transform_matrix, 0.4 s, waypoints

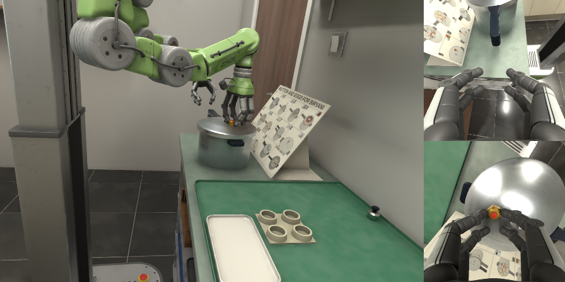R 444 50 167, 0 0 -100, -49 87 0, 21, tips 19 -19 147, 18 18 147, -18 17 146, -18 -16 147. L 403 443 152, 12 -66 -74, -99 -2 -14, 40, tips 18 28 147, 18 -28 147, -18 -28 146, -18 28 146. Base. Camera 163 -843 409, 21 92 -33, 98 -19 10
right matrix: -0.872 -0.489 -0.001 0.444 -0.489 0.872 0.001 0.050 0.000 0.001 -1.000 0.167; gripper: 0.021; thumb: 0.019 -0.019 0.147; index: 0.018 0.018 0.147; middle: -0.018 0.017 0.146; ring: -0.018 -0.016 0.147
left matrix: -0.076 -0.990 0.118 0.403 -0.750 -0.021 -0.662 0.443 0.658 -0.139 -0.741 0.152; gripper: 0.040; thumb: 0.018 0.028 0.147; index: 0.018 -0.028 0.147; middle: -0.018 -0.028 0.146; ring: -0.018 0.028 0.146
base: 0.000 0.000 0.000

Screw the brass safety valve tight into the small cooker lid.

right matrix: -1.000 0.004 -0.002 0.446 0.004 1.000 0.000 0.042 0.002 0.000 -1.000 0.166; gripper: 0.004; thumb: 0.019 -0.005 0.141; index: 0.018 -0.001 0.138; middle: -0.018 0.001 0.139; ring: -0.018 0.001 0.139
left matrix: -0.076 -0.990 0.118 0.403 -0.750 -0.021 -0.661 0.443 0.657 -0.138 -0.741 0.152
